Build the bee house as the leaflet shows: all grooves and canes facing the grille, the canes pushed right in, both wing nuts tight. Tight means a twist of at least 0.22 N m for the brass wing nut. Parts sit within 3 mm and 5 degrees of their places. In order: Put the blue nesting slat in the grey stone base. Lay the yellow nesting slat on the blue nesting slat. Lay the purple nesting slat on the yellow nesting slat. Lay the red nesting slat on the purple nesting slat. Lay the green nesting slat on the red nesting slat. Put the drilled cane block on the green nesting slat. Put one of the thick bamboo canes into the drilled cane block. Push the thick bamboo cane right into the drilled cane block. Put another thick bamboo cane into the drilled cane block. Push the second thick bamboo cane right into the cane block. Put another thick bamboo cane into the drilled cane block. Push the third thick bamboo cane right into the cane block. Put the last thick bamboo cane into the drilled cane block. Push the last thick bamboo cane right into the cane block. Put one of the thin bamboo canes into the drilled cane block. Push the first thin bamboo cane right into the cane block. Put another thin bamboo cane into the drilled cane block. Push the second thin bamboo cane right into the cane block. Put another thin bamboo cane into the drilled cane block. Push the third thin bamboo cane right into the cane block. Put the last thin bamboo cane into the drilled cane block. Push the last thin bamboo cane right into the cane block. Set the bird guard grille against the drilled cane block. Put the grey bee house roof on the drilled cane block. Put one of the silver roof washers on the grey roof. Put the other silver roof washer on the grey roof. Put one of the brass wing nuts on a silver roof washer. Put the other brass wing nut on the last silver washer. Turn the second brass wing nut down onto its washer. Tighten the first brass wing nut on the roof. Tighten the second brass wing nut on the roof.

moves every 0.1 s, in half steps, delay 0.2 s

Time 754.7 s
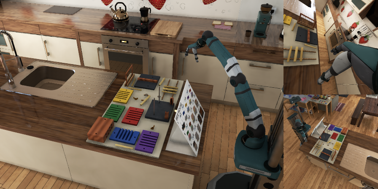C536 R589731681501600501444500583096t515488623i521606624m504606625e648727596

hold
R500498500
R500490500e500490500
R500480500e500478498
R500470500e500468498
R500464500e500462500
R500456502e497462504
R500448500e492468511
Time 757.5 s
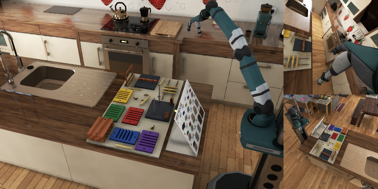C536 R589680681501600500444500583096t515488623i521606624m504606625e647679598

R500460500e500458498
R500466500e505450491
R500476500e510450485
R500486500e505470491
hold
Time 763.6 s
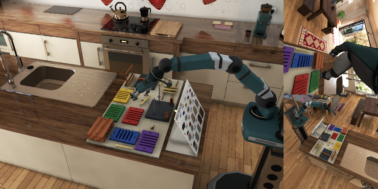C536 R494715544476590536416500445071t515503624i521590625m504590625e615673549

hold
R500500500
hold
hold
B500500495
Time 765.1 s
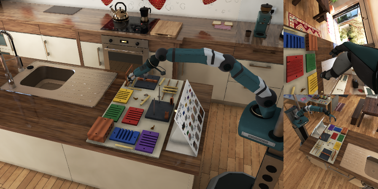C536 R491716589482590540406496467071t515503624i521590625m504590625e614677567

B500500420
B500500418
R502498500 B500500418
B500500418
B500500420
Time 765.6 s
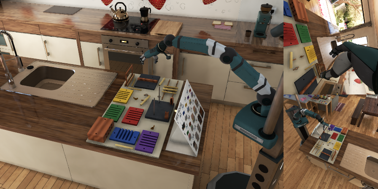C536 R512716645494590544400496495071t515503624i521590625m504590625e622677588

B500500423
B500500429
B500500434
B500500440
R500500500 B500500446
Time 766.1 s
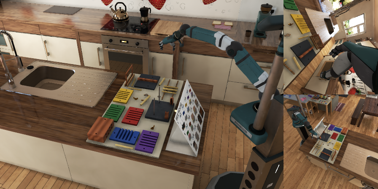C536 R548715693507590544403496524071t515503624i521590625m504590625e637677606

B500500454
B500500463
R498500498 B500500472
B500500481
B500500491
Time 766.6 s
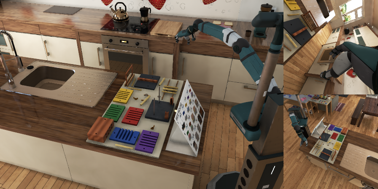C536 R578716717515590541409496542071t515503624i521590625m504590625e649677615

R498498500 B497500496
B491500492
B483500484
R504498497 B475501475
R504498497 B467501467
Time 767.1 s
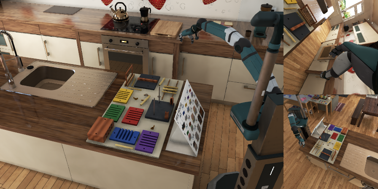C536 R585716721517590541411496546071t515503624i521590625m504590625e652677615

R504498499 B460501461
B454502455
B447503447
R502500500 B442503443
B438503440
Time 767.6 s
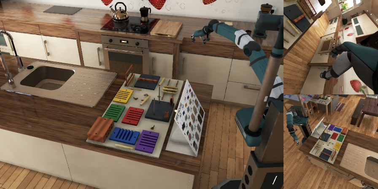C536 R607716715521590539417496555071t515503624i521590625m504590625e664677601

B434504436
R502500500 B430504432
B429504431
B428505429
B429505429
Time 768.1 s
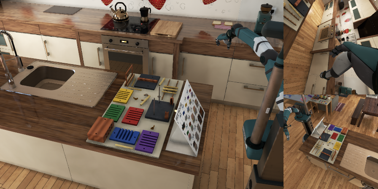C536 R654716694530590532434496575071t515503624i521590625m504590625e678677572

B430505432
B432504435
B435504438
B438504440
B443504444
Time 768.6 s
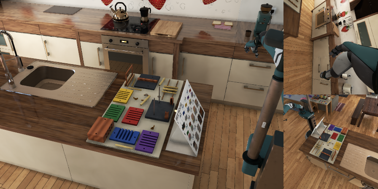C536 R694715661538590523455496589071t515503624i521590625m504590625e686677536

R500500502 B448503450
B454502458
B461502464
B469502469
R502502502 B477501477
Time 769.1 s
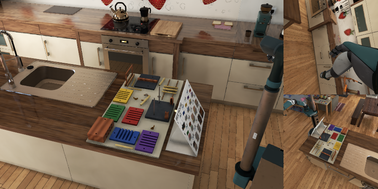C536 R718715628542590515474496597071t515503624i521590625m504590625e686677508

B484501486
R496502501 B492501493
B494501501
B488501513
B477500526
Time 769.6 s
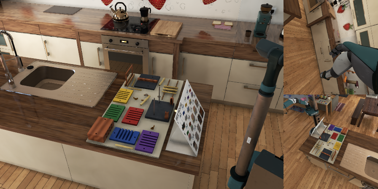C536 R724715614543590512482496598071t515503624i521590625m504590625e683677497

R492494497 B466499542
B456498555
R496498499 B448497566
B442496573
B437495577
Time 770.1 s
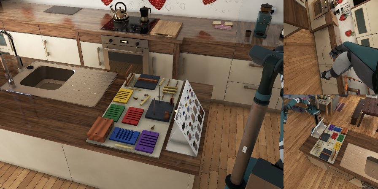C536 R701716612541590515474496596071t515503624i521590625m504590625e666677489

B434495579
B433495579
B435495578
R500500498500500500500 B439495573
B445496565
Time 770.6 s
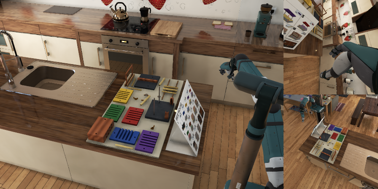C536 R629716592536590526449496586071t515503624i521590625m504590625e628677464

B452496555
R505502505 B460497545
B471498531
R503502504 B482498518
B494499508
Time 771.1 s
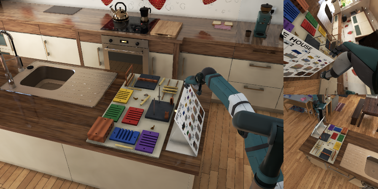C536 R567715554528590534428496569071t515503624i521590625m504590625e602677435

R503502504 B505499509
B515499523
R498502502 B524500542
R494502499 B532501557
B538501567
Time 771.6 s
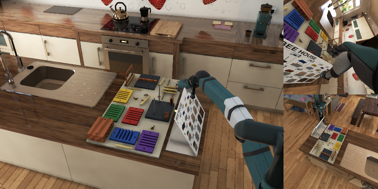C536 R559715549526590536425496566071t515503624i521590625m504590625e598677432

R500502502 B542502572
B543502577
R496500499 B542502575
B539502569
B534502560
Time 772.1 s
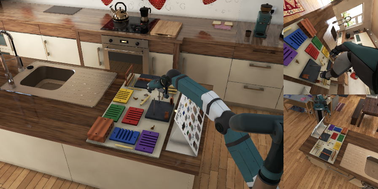C536 R513716550517590541411496546071t515503624i521590625m504590625e580677445

R504498501 B526501547
B517501531
B507500515
R504498499
hold
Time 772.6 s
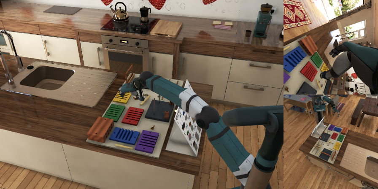C536 R478716543509590543404496529071t515503624i521590625m504590625e564677452

hold
hold
hold
hold
hold
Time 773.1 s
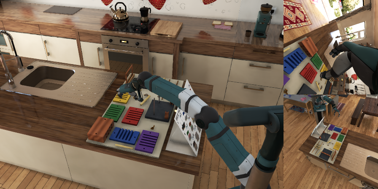C536 R477716542509590543404496528071t515503624i521590625m504590625e563677452

hold
hold
R498512502
R496528503
R491552507
R489574509
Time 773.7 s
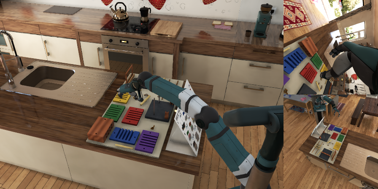C536 R477716542509590543404496528071t515503624i521590625m504590625e563677452

R487592510
R484602512
R482604512
R482606512
R484606512500500500500
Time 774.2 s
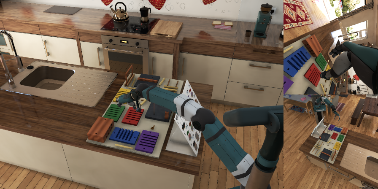C536 R474737545509590543404496528071t515503624i521590625m504590625e560683455

R484606512
R482604514
R482602512500500502500
R485596510
R487586510
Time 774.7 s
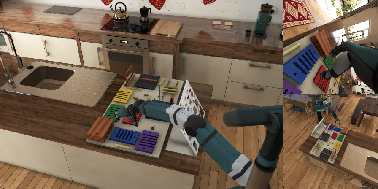C536 R469766548509590543404496528071t515503624i521590625m504590625e554697460

R491562507500500500500
R494538503
R498516502
hold
R500500500
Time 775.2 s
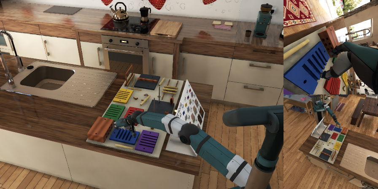C536 R466785550509590542404496528071t515503624i521590625m504590625e551712463

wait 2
R500510498
R500520498
R500532498
R500536498502500500500
R500532498
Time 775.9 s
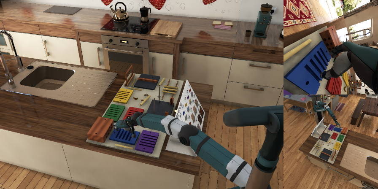C536 R466787550509590542404496528071t515503624i521590625m504590625e550714464

R500524498
R500512500500500500500
R500504500
hold
hold
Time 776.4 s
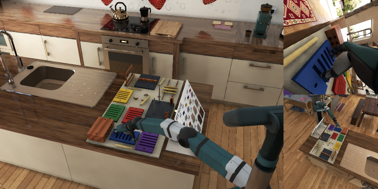C536 R466795550508590543404496528071t515503624i521589625m504590625e550718464

Rt500514500i500489500m500488500
hold
R500502500t501502500i500501500m500497500
R500506500t501508500i500497500m500501500
Rt501509500i500496500m500501500
Rt501511499i500493499m500497499
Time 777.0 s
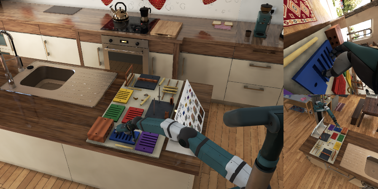C536 R466795550508590542404496528056t514510624i521583626m504579625e550718464

Rt502512499i500493499
Rt502513499i500492499
Rt502514499i500491500m500499500
Rt502515499i500490500m500499500
hold
Rt502517498i500488499m500498500
hold
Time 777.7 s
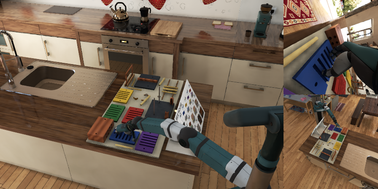C536 R466795550508590542404496528055t514511624i521584626m504578625e550718464

Rt502519498i500487499
Rt502520497
R498496500t502521497i500486499m500499500
R498486500
R496476499
R498468498
R500472498
hold
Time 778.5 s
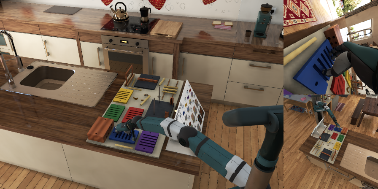C536 R466793550508590542404496528052t514514624i522585626m504576625e550716464

hold
hold
R505486505
R513472508500502500500
R524450513500504500500
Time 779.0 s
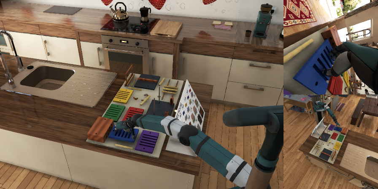C536 R466789550508590542404496528052t514514624i522585626m504576625e550714464

R536432519500506500500
R543416524500508500500
R549410527500508500500
R551406527500508500500
R551404525500508500500
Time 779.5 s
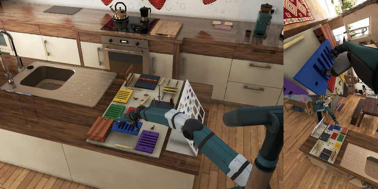C536 R473775554510590542405495532052t514514624i522585626m504576625e555703464

R553404525498508500500
R551404525498508500500
R551404525500508500500
R553406523500508500500
R554406521500508500500
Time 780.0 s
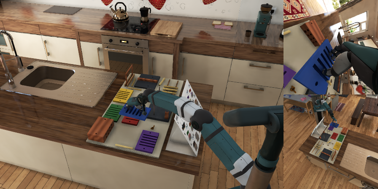C536 R485752560512590541408495538052t514514624i522585626m504576625e563689463

R554406521500508500500
R563412525500510500500
R573422524498512500500
R585438528498512500500
R595456529500514500500
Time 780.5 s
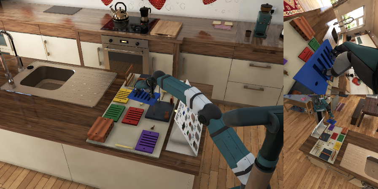C536 R501725566516590540411495546052t514514624i522585626m504576625e570682462

R603474530500516500500
R607486527500516500500
R610496523500516500500
R610498521500516500500
R611500515498516500500
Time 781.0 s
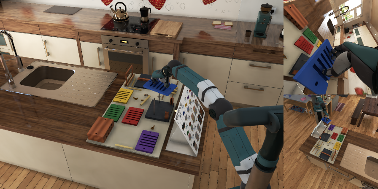C536 R524714573520590537418495556052t514514624i522585626m504576625e581674461

R611500513498518500500
R614498509500518500500
R612498505500518500500
R613498499500516500500
R611498497500516500500
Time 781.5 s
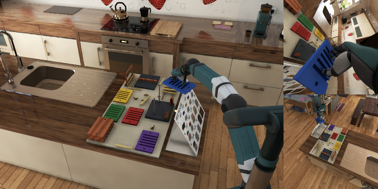C536 R556714577526591533429495570052t514514624i522585626m504576625e592666457

R612498493500518500500
R612500491498518500500
R613500485498518500500
R612500481500518500500
R610498477500518500500
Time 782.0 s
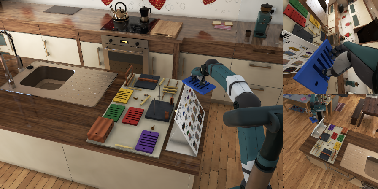C536 R585714575531591529441495580052t514514624i522585626m504576625e602661452

R609498472498518500500
R609500468498518500500
R608498464500520500500
R606498460500520500500
R605498458500520500500
